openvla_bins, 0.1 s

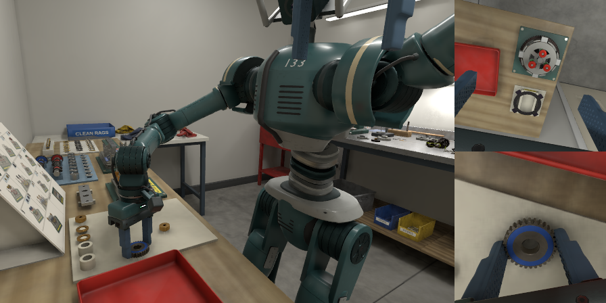R -212 222 628, -3 97 23, -48 18 -86, 51. L 128 -122 306, -3 97 23, 51 21 -83, 110. Base. Camera 379, 3 -97 -23

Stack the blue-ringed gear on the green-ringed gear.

127 121 131 128 128 128 96 128 128 128 128 128 128 255 128 128 128
